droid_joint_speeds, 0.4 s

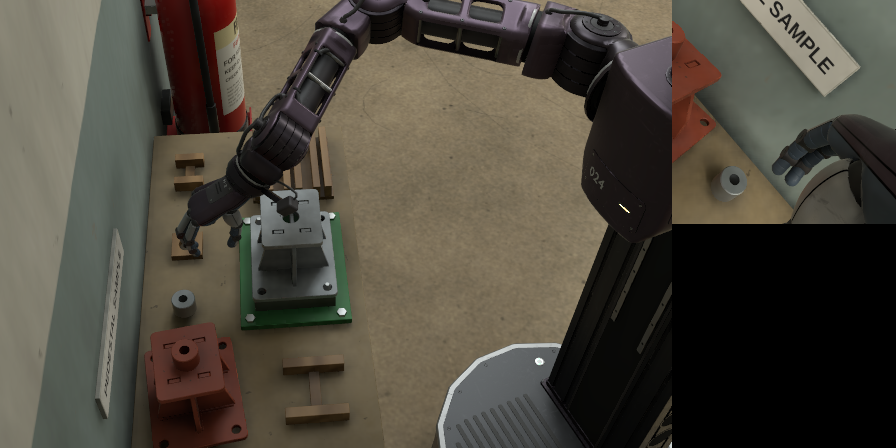R joints 97 46 -110 88 56 -52 67, 628 -228 131, 8 -2 -100, 99 -14 8, 40, tips 13 13 105, 20 65 105, 5 66 105, -9 34 55, -18 33 50. Torso joints 688. Base. Camera 797 554 1088, -28 -59 -76, -91 41 1

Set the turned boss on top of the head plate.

[-0.31, -0.43, -0.02, -0.99, 0.54, 0.52, -0.78, 0.51, 0.000, 0.000, 0.000, 0.000, 0.000, 0.000, 0.000, 0.000, 0.000, 0.000, 0.000, 0.000, 0.000, 0.000, 0.000, 0.005, 0.000, 0.000, 0.000]
